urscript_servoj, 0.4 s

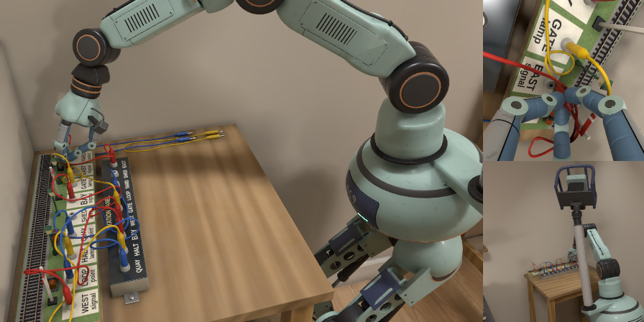R joints 17 43 65 21 41 -27, 682 -166 73, 41 8 -91, 91 -7 40, 4, tips 0 -7 144, 11 3 146, -11 4 146. Torso joints 193. Base. Camera 557 744 612, -24 -80 -55, -96 29 0
servoj([0.3012, 0.7508, 1.1389, 0.3736, 0.7209, -0.4702])
rq_move(248)
set_thumb([0.000, -0.007, 0.144])
set_index([0.011, 0.003, 0.146])
set_middle([-0.011, 0.004, 0.146])
set_torso([0.193])
set_base([0.000, 0.000, 0.0000])

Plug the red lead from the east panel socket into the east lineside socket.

servoj([0.3033, 0.7418, 1.1443, 0.3737, 0.7248, -0.4712])
rq_move(254)
set_thumb([0.000, -0.003, 0.143])
set_index([-0.002, -0.001, 0.140])
set_middle([0.001, -0.001, 0.140])
set_base([0.000, 0.000, -0.0001])
